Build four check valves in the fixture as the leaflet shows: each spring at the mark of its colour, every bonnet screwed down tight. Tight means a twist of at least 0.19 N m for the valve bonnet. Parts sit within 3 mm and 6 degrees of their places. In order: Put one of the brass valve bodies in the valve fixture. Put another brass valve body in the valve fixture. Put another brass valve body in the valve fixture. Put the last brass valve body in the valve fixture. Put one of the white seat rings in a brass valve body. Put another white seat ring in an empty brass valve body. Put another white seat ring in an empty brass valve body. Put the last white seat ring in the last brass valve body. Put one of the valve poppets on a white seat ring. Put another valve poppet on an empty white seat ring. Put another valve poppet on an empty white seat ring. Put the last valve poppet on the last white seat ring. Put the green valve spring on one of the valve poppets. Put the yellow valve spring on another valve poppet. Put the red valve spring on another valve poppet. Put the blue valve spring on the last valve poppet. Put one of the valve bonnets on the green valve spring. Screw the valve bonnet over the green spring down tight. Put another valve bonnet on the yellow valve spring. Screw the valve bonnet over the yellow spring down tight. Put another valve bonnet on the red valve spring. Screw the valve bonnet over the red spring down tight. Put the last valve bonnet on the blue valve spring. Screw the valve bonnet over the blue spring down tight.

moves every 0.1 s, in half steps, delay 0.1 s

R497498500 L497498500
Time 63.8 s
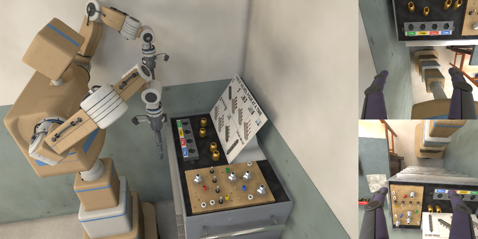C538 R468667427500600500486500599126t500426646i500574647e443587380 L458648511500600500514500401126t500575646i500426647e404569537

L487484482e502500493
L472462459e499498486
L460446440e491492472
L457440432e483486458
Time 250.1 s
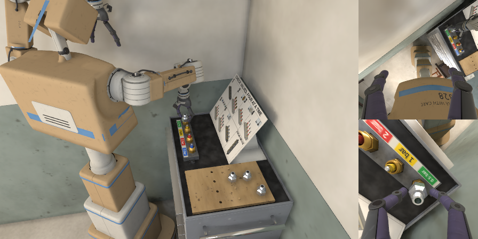C538 R494716527500600500418500557048t500468646i500532647e504620481 L407599527500600500591500458126t500575646i500426647e347536501

R498496497500378500500
R497496500500378500500
R497496500500378500500e488476511
R496496498500376500500
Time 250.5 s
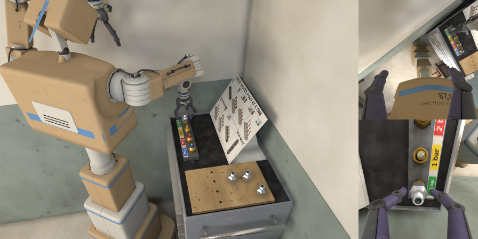C538 R494716527500600500403500474048t500468646i500532647e503615483 L407599526500600500591500458126t500575646i500426647e347537501

R498496497500378500500
R498496497500378500500e495496504
R499496498501378502500e500504497
R499496498500378500500e499508498
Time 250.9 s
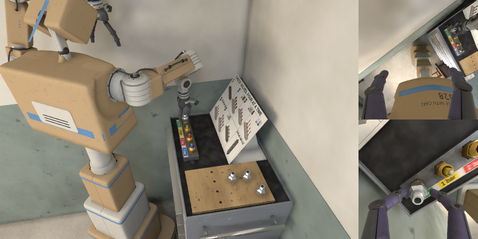C538 R494716526500600500458500409048t500468646i500532647e502611484 L407599527500600500591500458126t500575646i500426647e347536501

R496498498502378499500
R496498498502376499500e497502502
R497496500500378500500t500506500i500494500e495504504
R499496498500378500500t500512500i500487500e497504502
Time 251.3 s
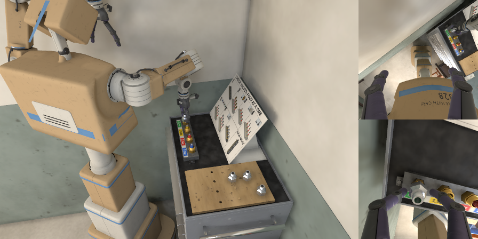C538 R494716527500600500543500410048t500468646i500532647e502611484 L407599526500600500591500458126t500575646i500426647e347537501

R496496498500384500500t500503500i500497500e495500504
R498496497500428500500t500509497i500487496
Rt500518493i500474489
R496498498500500500500t500530487i500459479
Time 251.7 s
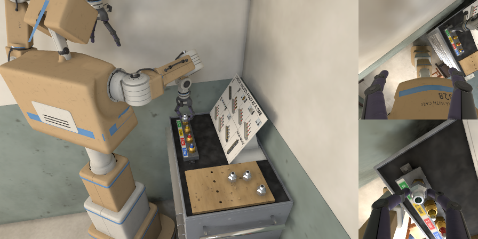C538 R494716527500600500593500463034t500475646i500525647e502611484 L407599527500600500591500458126t500575646i500426647e347536501

R497498500500516500500t500530486i500459478e500518497
R497498500500552500500
R498498497500592500500
R498498497502614499500t500528487
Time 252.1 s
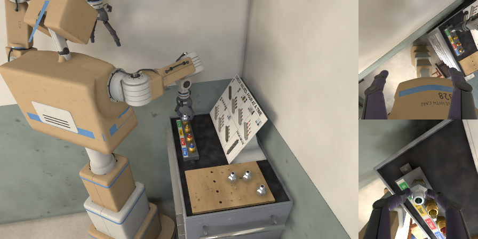C538 R494716527500600500590500457029t500478645i500523646e503614484 L407599526500600500591500458126t500575646i500426647e347537501

R498496497500616500500
R498496497500616500500e500516497
R498498497500616500500
R498498497499616498500
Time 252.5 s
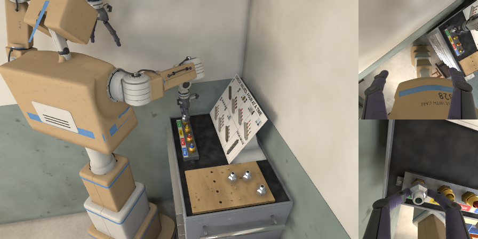C538 R494716527499600500524500403029t500478645i500523646e504618481 L407599527500600500591500458126t500575646i500426647e347537501

R498496497500616500500
R498496497500616500500
R498498497500618500500
R498498497498614501500
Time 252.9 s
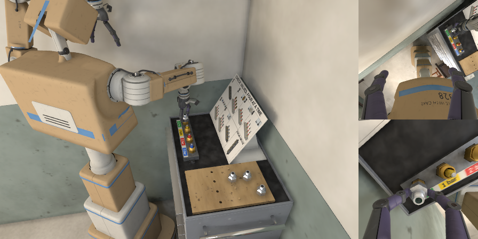C538 R494716527500600501444500417029t500478645i500523646e505622480 L407599527500600500591500458126t500575646i500426647e347537501

R495496496500614500500
R495498496500616500500
R496498498500618500500e494508502
R496498498500618500500
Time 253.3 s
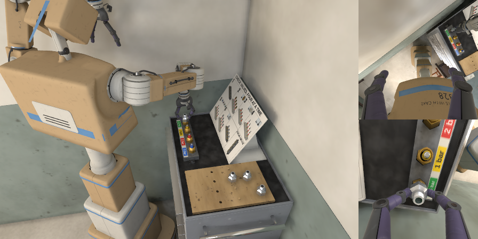C538 R494717527500600500401500483029t500478645i500523646e504626479 L407599527500600500591500458126t500575646i500426647e347537501

R496496498500616500500e495500506
R495496496500616500500e496496505
R496498498500618500500e495494506
R496498498500618500500
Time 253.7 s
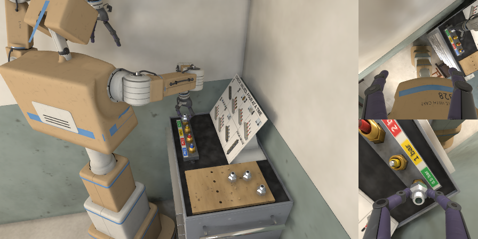C538 R494717527500600500421500562029t500478645i500523646e504626479 L407599526500600500591500458126t500575646i500426647e347537501

R496496498500614500500e495500504
R496496498500618500500
R496498498500618500500e496498505
R496498498500618500500
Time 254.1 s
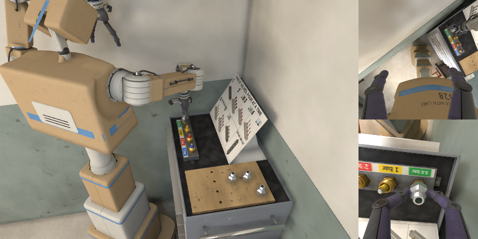C538 R494717526500600500492500600029t500478645i500523646e504627479 L407599526500600500591500458126t500575646i500426647e347537501

R496496498500614500500e497498502
R496496498500616500500
R497496500500608500500t500522491i500468486
R497496500500570500500t500508498i500488497
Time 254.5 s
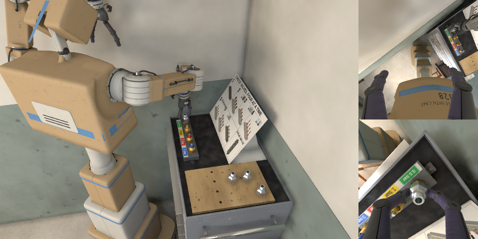C538 R494717526500600500569500573029t500478645i500523646e504627479 L407599526500600500591500458126t500575646i500426647e347537501

Rt500499500i500501500
R496494498t500497500i500503500
R496496498t500496500i500505500
Rt500492500i500507500
